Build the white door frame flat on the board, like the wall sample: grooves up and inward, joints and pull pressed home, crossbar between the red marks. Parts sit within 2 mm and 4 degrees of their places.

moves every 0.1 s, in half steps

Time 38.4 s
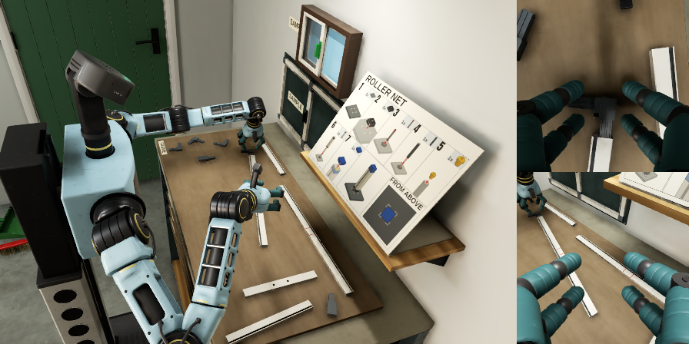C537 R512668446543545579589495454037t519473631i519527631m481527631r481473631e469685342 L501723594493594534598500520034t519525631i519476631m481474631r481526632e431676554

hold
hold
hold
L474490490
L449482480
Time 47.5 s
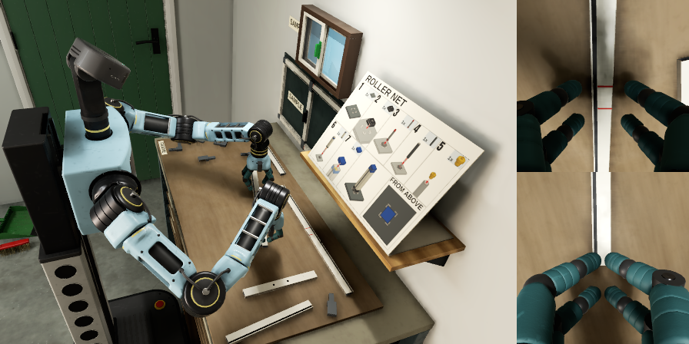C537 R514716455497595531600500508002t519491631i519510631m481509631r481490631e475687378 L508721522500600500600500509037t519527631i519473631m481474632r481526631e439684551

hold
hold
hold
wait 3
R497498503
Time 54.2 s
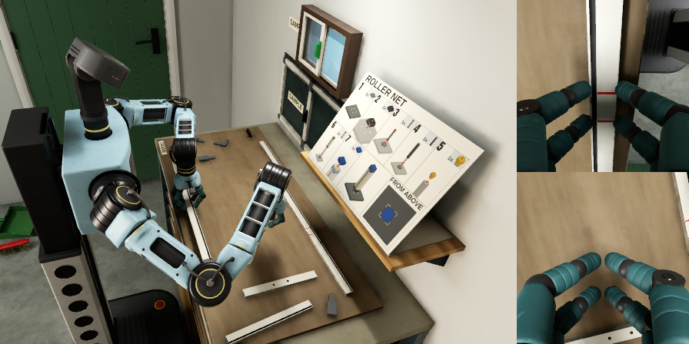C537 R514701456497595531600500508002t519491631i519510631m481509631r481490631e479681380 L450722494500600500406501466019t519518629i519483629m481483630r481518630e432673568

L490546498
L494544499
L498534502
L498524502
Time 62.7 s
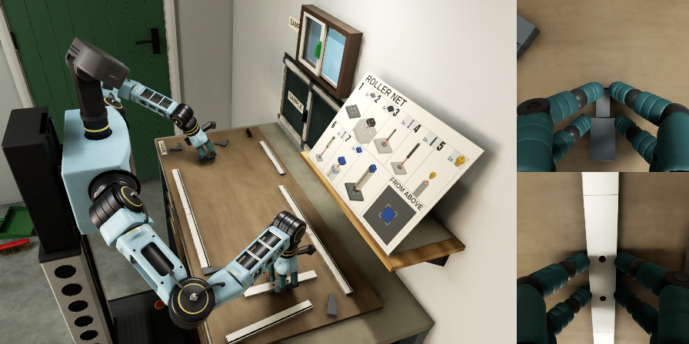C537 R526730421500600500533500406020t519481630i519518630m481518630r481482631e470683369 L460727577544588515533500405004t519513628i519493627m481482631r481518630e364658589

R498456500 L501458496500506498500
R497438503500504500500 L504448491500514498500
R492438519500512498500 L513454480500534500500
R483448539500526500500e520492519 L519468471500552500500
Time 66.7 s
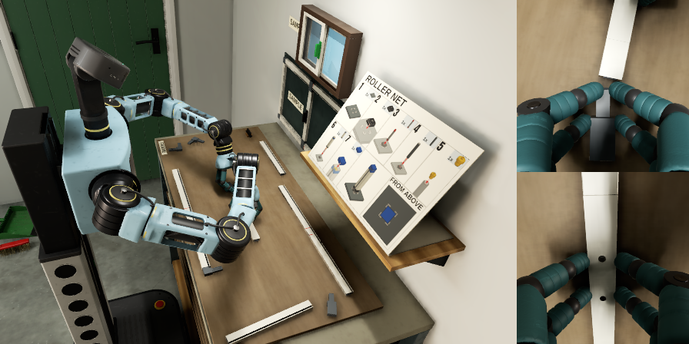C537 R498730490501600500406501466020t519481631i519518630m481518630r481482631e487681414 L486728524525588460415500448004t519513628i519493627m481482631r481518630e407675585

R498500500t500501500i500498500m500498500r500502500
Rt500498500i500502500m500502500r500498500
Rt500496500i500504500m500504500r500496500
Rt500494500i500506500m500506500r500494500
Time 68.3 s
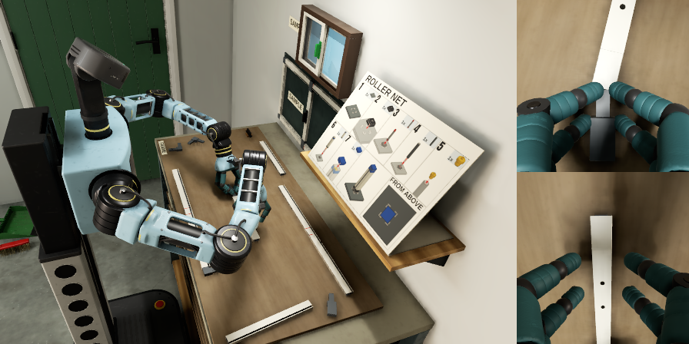C537 R503718475501600500406501466038t519473631i519527631m481527631r481473631e488675401 L486728520526588461416500445004t519513628i519493627m481482631r481518630e408675584

L497500497500508500500
L501498494500514500500
L506498493500520500500
L508498492500524500500
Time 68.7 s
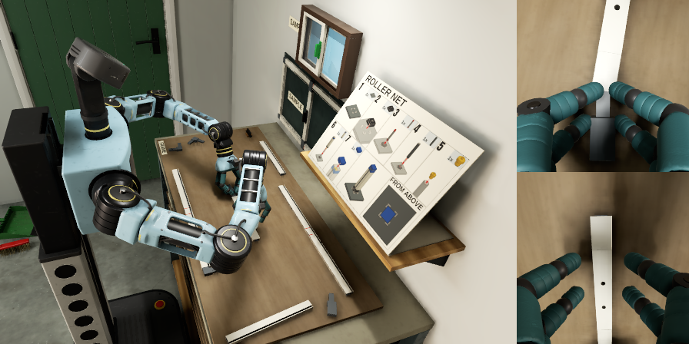C537 R503718475501600500406501466038t519473631i519527631m481527631r481473631e488675401 L486728520522588459412500452004t519513628i519493627m481482631r481518630e409675584

L508498492500524500500
L508498493500522498500
L505500495500518498500
hold
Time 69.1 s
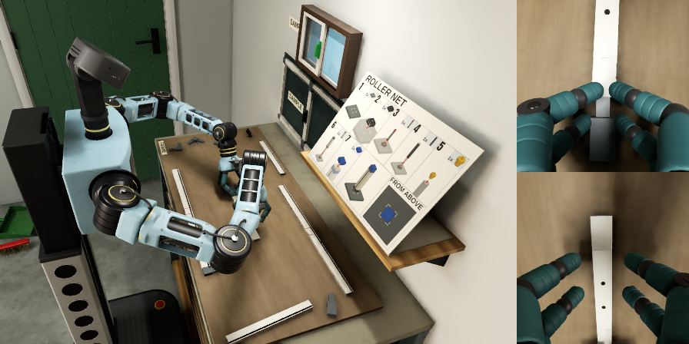C537 R503718475501600500406501466038t519473631i519527631m481527631r481473631e488675401 L487728519518588456407500462004t519513628i519493627m481482631r481518630e412676582

L500500498500506500500
hold
hold
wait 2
L498498498
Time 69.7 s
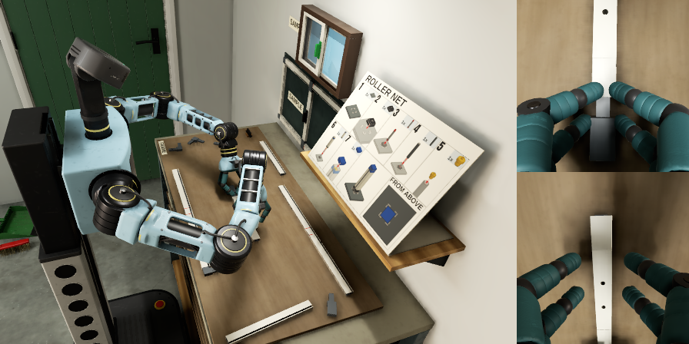C537 R503718475501600500406501466038t519473631i519527631m481527631r481473631e488675401 L488728519517588456407500464004t519513628i519493627m481482631r481518630e412676582

L498496498t500503501i500495501m500507497r500493497
Lt500509502i500487503m500499499r500501499
Lt500512503i500482504m500493501r500507501
L498498500t500510502m500492501r500508501
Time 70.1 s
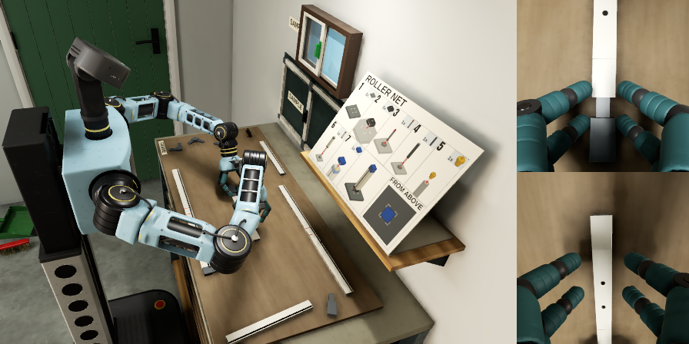C537 R503718475501600500406500466038t519473631i519527631m481527631r481473631e488675401 L488728518517588456407500464026t519522631i519480630m481478631r481522631e412676582

Lm500493501
Lm500497500r500503500
L498496500
L498488500
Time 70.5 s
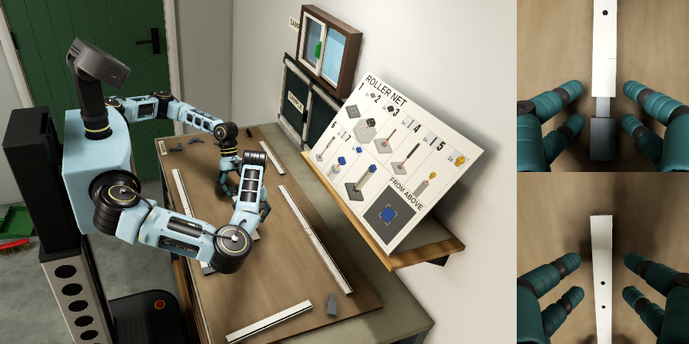C537 R503718475501600500406500466038t519473631i519527631m481527631r481473631e488675401 L488727519517588456407500464035t519526631i519475631m481474631r481526631e412676582

L498476500
L498466500
L498462500
L498470498
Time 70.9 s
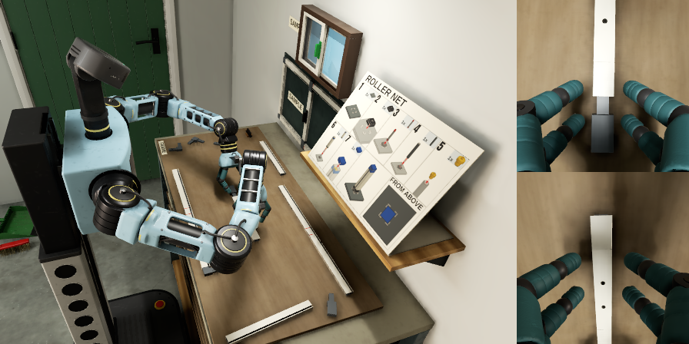C537 R503718475501600500406500466038t519473631i519527631m481527631r481473631e488675401 L488723519517588456407500464035t519526631i519475631m481474631r481526631e412674582

hold
hold
hold
hold
R503498486500492500500 L490498510502494500500
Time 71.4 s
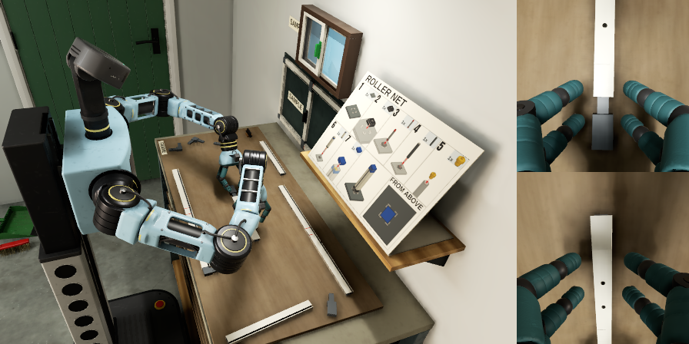C537 R503718475501600500406500466038t519473631i519527631m481527631r481473631e488675401 L488721519517588456407500464035t519526631i519475631m481474631r481526631e412674582

R507498467500482500500 L478498524504484501500
R515498434500462500500 L456496552505468503500
R522496400500442500500 L434492575507454504500
R529496367500422500500 L414490602509438506500
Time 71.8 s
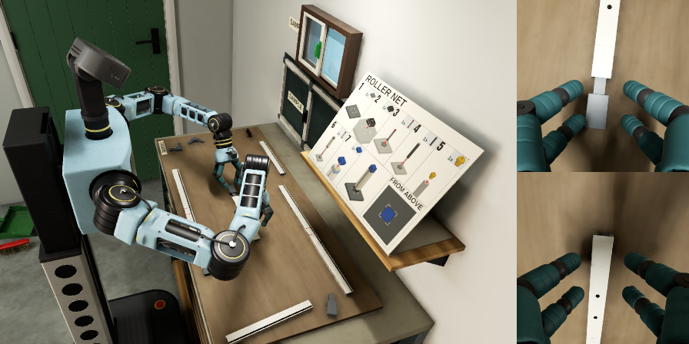C537 R506718468500600500412501452038t519473631i519527631m481527631r481473631e487674394 L483721525522589461412500452035t519526631i519475631m481474631r481526631e405672586

R534494346500408500500 L400488617510428508500
R537494334500400500500 L394488628510420510500
R538494328498398502500 L391488631510418512500
R541494327498396500500 L390488633510418512500
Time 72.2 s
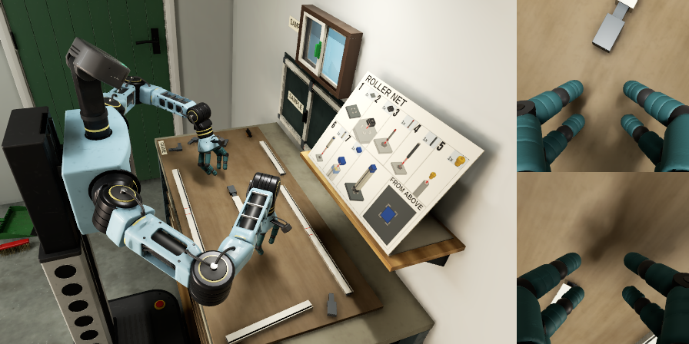C537 R511717443500600501447501415038t519473631i519527631m481527631r481473631e479670374 L467719544531592476438500421035t519526631i519475631m481474631r481526631e382665591

R541494327498396500500 L390488635507418514500
R541498327498396500500 L390488635507416516500
R540504329498396500500 L390490635505416515500e375446464
R538516338498402500500 L390494635502416517500
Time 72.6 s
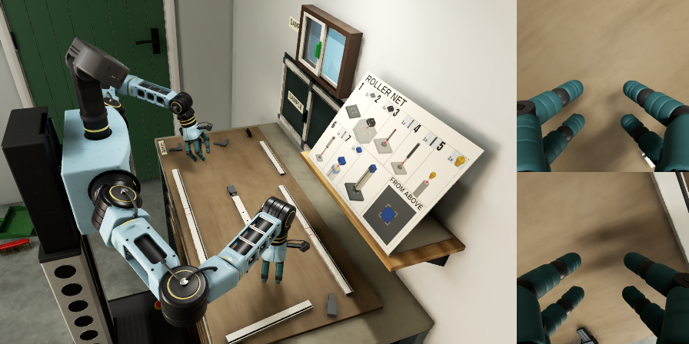C537 R518717417500600501499501400038t519473631i519527631m481527631r481473631e467664360 L450718565531595493478500402035t519526631i519474631m481474631r481526631e360655588

R534524354498412500500 L392498634500416516500
R526526385498430500500 L398510627501422515500
R518520418498450498500 L407520616499428514500
R508512453498470498500 L426520592500444510500
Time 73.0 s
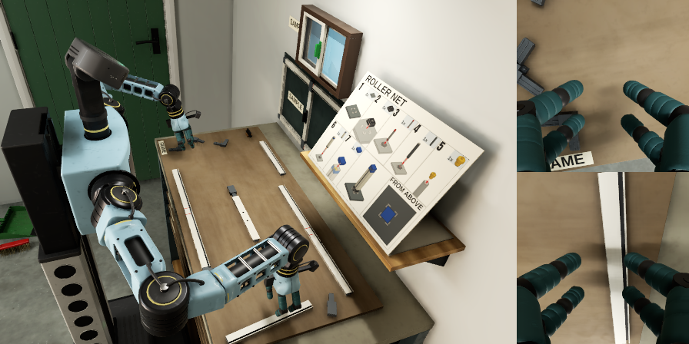C537 R523721397500600500539501408038t519473631i519527631m481527631r481473631e460662354 L434719585524597504520499402035t519526631i519474631m481474631r481526631e347649581

R503506476 L446512568500460508500
R500502492500494500500 L469506538
L484502519
L492500507500496502500
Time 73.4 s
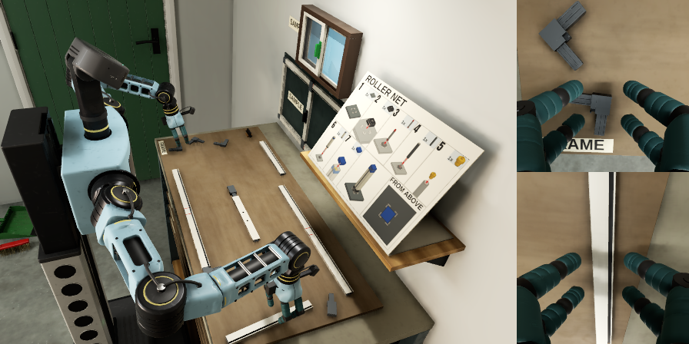C537 R524722394500600500545500411038t519473631i519527631m481527631r481473631e459661354 L428720593520598508536500407035t519526631i519474631m481474631r481526631e344647579

L496498501500498500500
L498498500
hold
R498500500 L498502500
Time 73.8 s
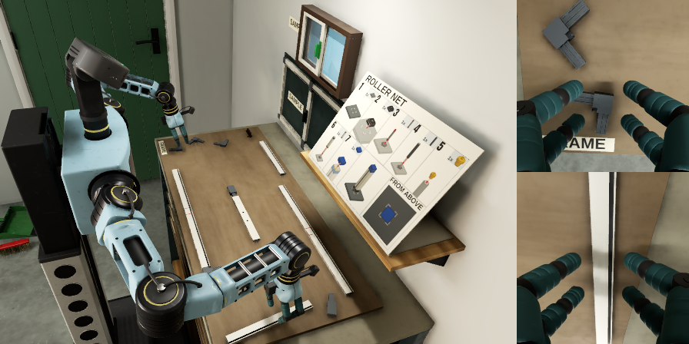C537 R524722394500600500545500411038t519473631i519527631m481527631r481473631e459661354 L427720594520598508537500407035t519526631i519474631m481474631r481526631e344647578

R500512500 L496512499
R502528500 L492524498
R502538500 L492534498500498500500e503508503
R500542500 L494538499
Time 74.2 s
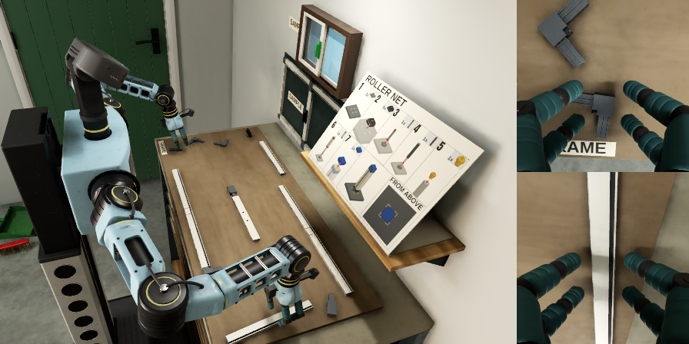C537 R524726394500600500545500411038t519473631i519527631m481527631r481473631e460662354 L427724593520598508538500407035t519526631i519474631m481474631r481526631e344647579

R498536500 L494536499
R498526500 L496528499
R498516500 L500520500
L504512501
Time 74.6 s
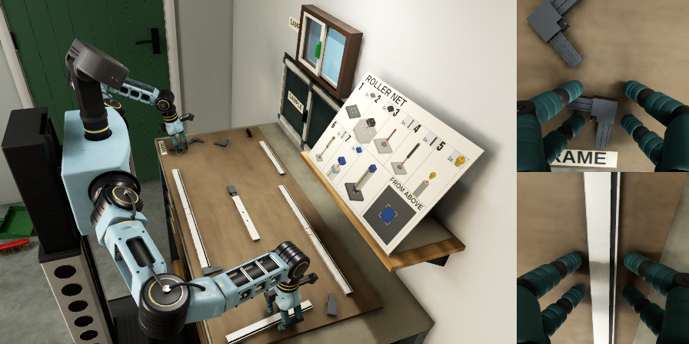C537 R524730394500600500545500411038t519473631i519527631m481527631r481473631e460664354 L427729594519598508538500408035t519526631i519474631m481474631r481526631e345648579

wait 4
Rt500501500
L500502500
hold
hold
R498500500t500506500i500495500m500495500r500505500 L500502500t500494500i500506500m500505500r500495500
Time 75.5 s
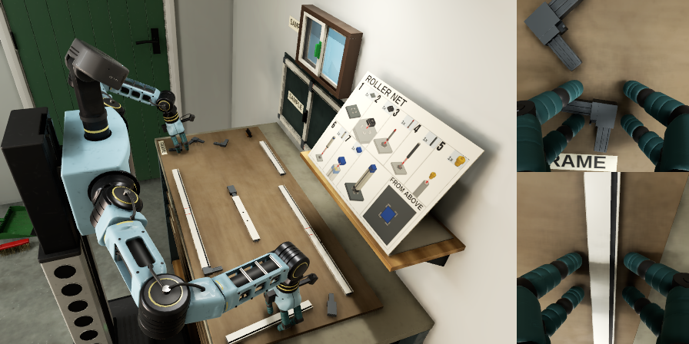C537 R524730394500600500545500411037t519474631i519527631m481527631r481473631e460664354 L427729594519598508538500407035t519526631i519475631m481474631r481526631e346648580

R496500499t500511500i500489500m500489500r500512500 L502502500t500488500i500511500m500511500r500489500
Rm500489500 Lm500512500r500489500
Rt500502499i500496499m500497499r500504499 Lt500497499i500505499m500505499r500495499
Rt500505498i500492498m500493498r500507498 Lt500496498i500508497m500509497r500491497
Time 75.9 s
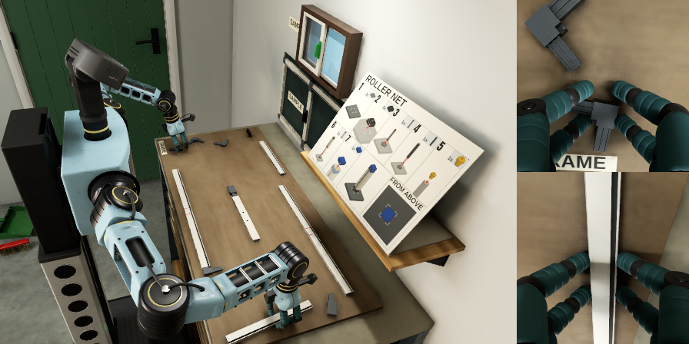C537 R524730394500600500545500411023t519481631i519520631m481520631r481481631e460664354 L428729594519598508538500407015t519516631i519484631m481480631r481519631e346648580

Rt500508497i500488496m500488496r500511496 Lt500494497i500511495m500513495r500487495
hold
Rr500511496 Lt500497499i500506498
hold
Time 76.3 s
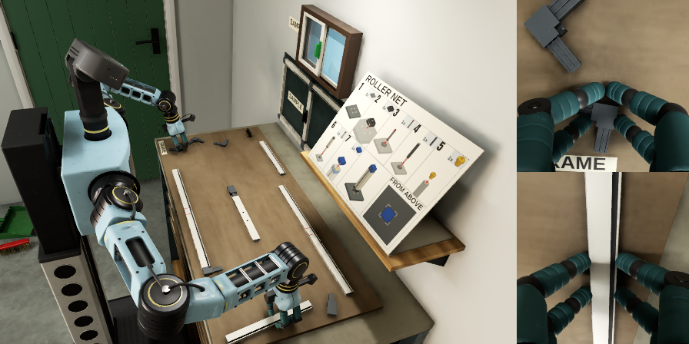C537 R524730394500600500545500411020t519482630i519519631m481519630r481482631e460664354 L428729594519598508538500407000t519510628i519494627m481481630r481518630e346649580

Li500501500
R498498500
R498490500 L498494500
R498480500 L498484500
R498458500 L498466498
R498442502500502500500 L501452494500498500500
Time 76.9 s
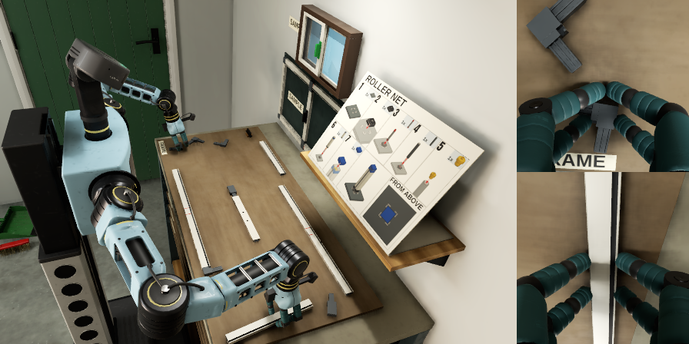C537 R524728394500600500545500411020t519482630i519519631m481519630r481482630e460663354 L428727594519598508538500408000t519510628i519494627m481481630r481518630e345648580

R491438512500510500500 L506450481500492500500
R484446527500522500500 L516454465500484500500
R472464551500538500500 L530466441500472500500
R462478571500556500500 L543476419500460500500
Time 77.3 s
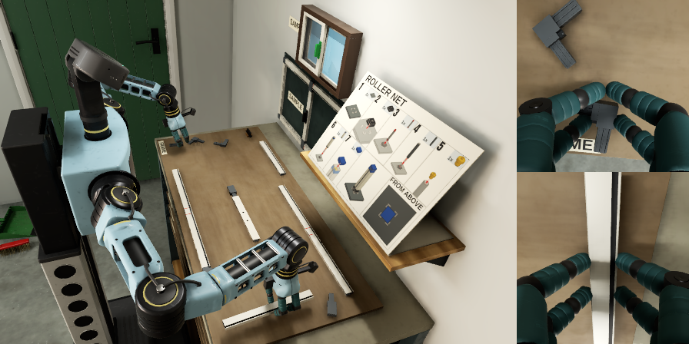C537 R522719397500600500537500407020t519482630i519519631m481519630r481482630e459662354 L430720589519598509544500410000t519510628i519494627m481481630r481518630e345648580

R452490588500568500500e518502512 L554484397500450500500
R448494597500576500500e523504515 L563490381500442500500
R444496602500578500500 L568492370500438500500
R442496604500580500500 L572494362500434498500
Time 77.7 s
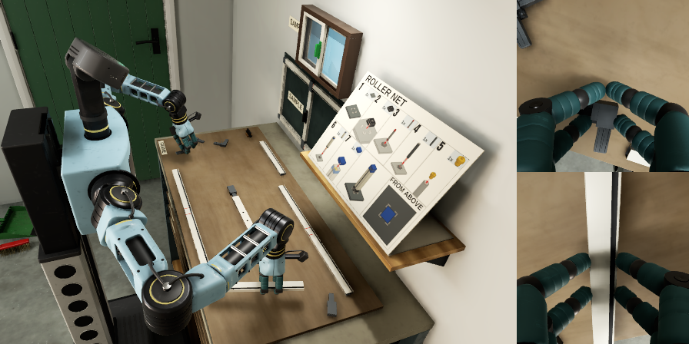C537 R515718412501600500500500400020t519482630i519519631m481519630r481482630e462662356 L439718573515598514568501426000t519510628i519494627m481481630r481518630e359654587

R442496604502582500500 L572494360500432498500e684574531
R442494604502582500500 L572494360500432498500e697572509
R442496604502582500500 L572492360500432498500
R442496606502582502500 L572492360500432498500
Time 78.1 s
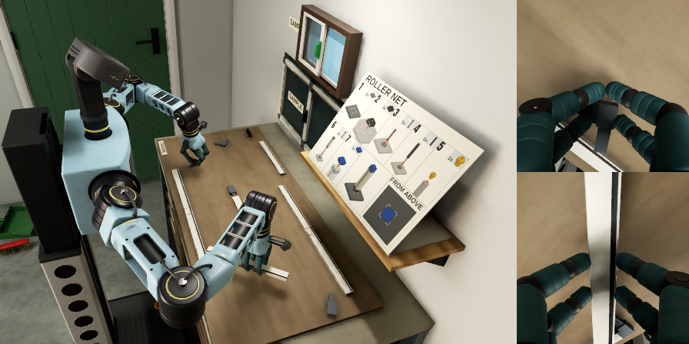C537 R506717428501600500458500409020t519482630i519519631m481519630r481482630e469665361 L451717552509598519589501455000t519510628i519494627m481481630r481518630e388666591

R442496606502582502500 L572494358498432498500e696534437
R440496605502582500500 L570494358498432500500e682500426
R443496602500580500500 L570494360498434500500e669470413
R443498598502578500500 L567496365500438498500e647448410
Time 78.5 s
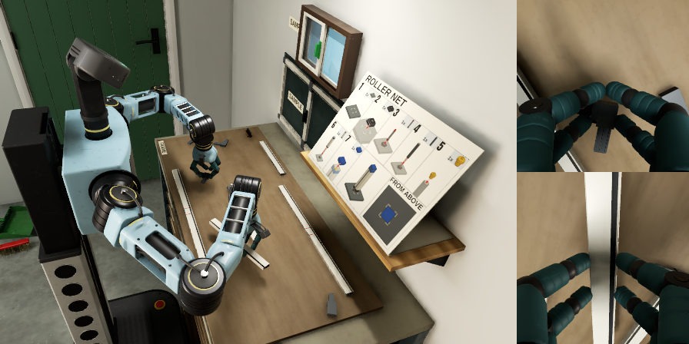C537 R497717444500600499423500436020t519482630i519519631m481519630r481482630e477670371 L462717530501598521599501490000t519510628i519494627m481481630r481518630e417669581

R451504583502568500500 L559500382500444498500e620442410
R461514567502554500500 L549508400500452498500e592454418
R474524543502536500500 L537516426498464498500
R484536525 L523524450498474498500
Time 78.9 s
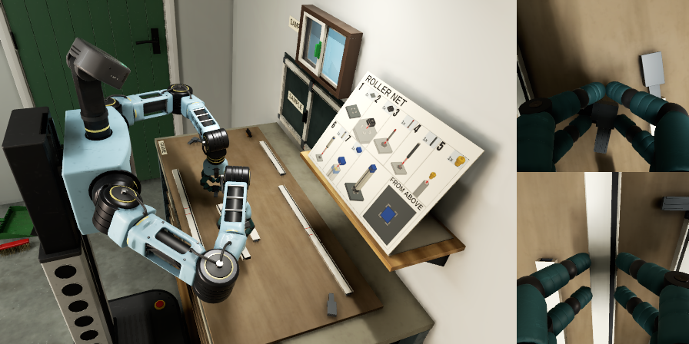C537 R491719456500600500407500463020t519482630i519519631m481519630r481482630e482673381 L471717514496597522598501517000t519510628i519494627m481481630r481518630e435662567

R492542510 L515530470
R495546505 L505534485
R498544502 L501538494
R498542500 L498538498498498500500
